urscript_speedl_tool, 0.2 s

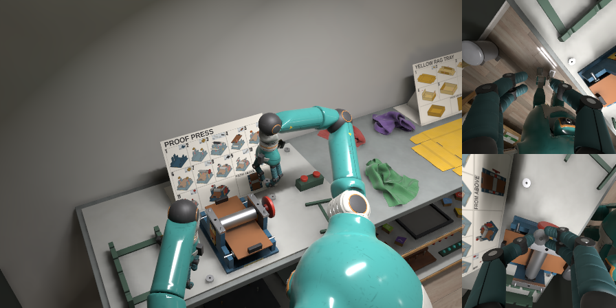R 119 976 1072, 0 100 1, 76 0 -65, 13, tips 0 -15 143, 12 16 145, -12 16 146. L -113 965 682, 1 100 -1, 32 0 95, 36, tips 0 27 146, 12 -26 147, -12 -26 147. Base. Camera 1177, 0 63 78, 100 0 0

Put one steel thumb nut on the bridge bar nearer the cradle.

speedl(in_tool([-0.259, -0.014, -0.041, 0.02, -0.01, -0.59]), a=5) # right
rq_move(255) # right
set_thumb([0.000, 0.000, 0.000]) # right
set_index([0.000, 0.000, 0.000]) # right
set_middle([0.000, 0.000, 0.000]) # right
speedl(in_tool([0.000, 0.000, 0.000, 0.00, 0.00, 0.00]), a=5) # left
rq_move(183) # left
set_thumb([0.000, 0.000, 0.000]) # left
set_index([0.000, 0.000, 0.000]) # left
set_middle([0.000, 0.000, 0.000]) # left
set_base([0.000, 0.000, 0.00])
